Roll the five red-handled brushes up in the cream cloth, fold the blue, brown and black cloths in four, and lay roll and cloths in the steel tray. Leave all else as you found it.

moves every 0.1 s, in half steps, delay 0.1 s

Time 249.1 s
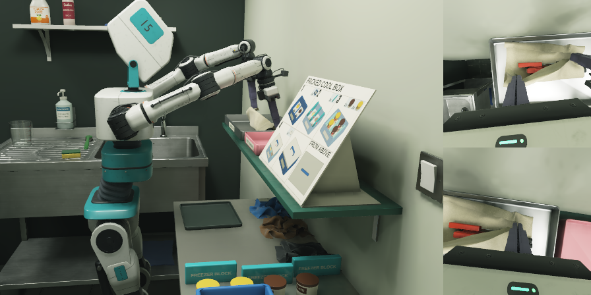C514 R561580669529596504513500401002e488534617 L540567716516599502522499403001e466526744

R485460489498500502500 L498498498500504500500
R477462488499500506500 L498498498500504500500
R468470486499500506500 L497496496502504500500
R461474482499500506500 L494494493502506502500
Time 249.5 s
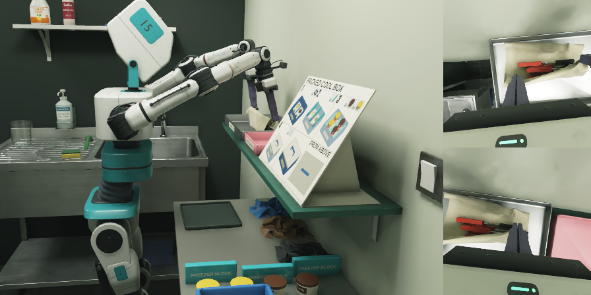C514 R557572667527596504513500401002e486530616 L540566716516599502520499402001e465526745

R455484481498500511500 L488498490500506502500
R452492484499500513500 L482502492500506502500
R450498488499500513500 L474504493500508502500
R450500486499500513500 L469506490500506502500
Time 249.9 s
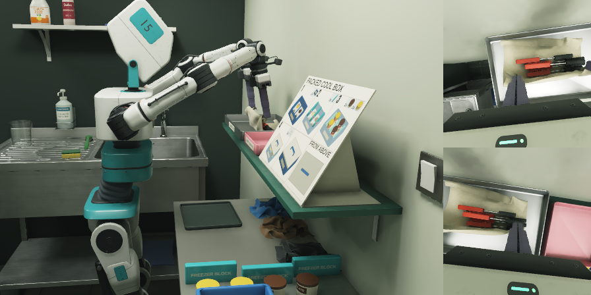C514 R547569663520598503513500401002e485527610 L537566714515599502515500401001e465525745

R450508486498500511500 L465516489501504504500
R454518487500500508500 L465526491499502506500
R461528490500500508500 L465534491
R466534493500500508500 L468538492499500504500
